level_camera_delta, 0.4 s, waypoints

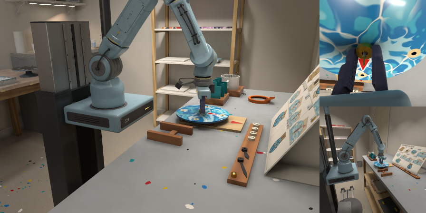R 159 315 970, 1 100 0, 7 0 100, 23. Base. Camera 364, 0 30 95, 100 1 0

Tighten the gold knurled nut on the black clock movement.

R509501495500605500477 B500500500
